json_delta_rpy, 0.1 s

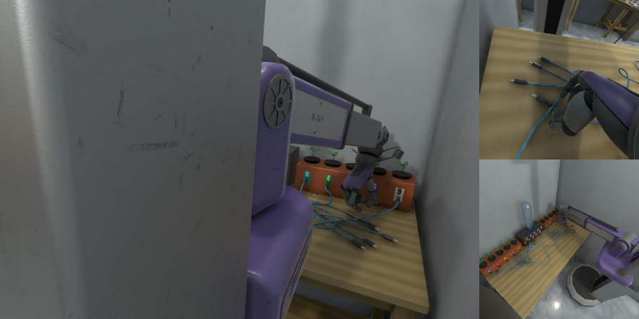R 648 -207 38, -2 -33 -95, -76 62 -20, 8, tips 18 28 104, 17 67 106, 6 36 87, -9 32 79, -18 32 70. Base. Camera -294 -174 444, 89 35 -30, 38 -92 5

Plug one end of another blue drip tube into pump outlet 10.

{"arm": {"position": {"x": -5.0, "y": -5.2, "z": -8.2}, "rotation": {"roll": 0.6, "pitch": 0.6, "yaw": -0.1}}}
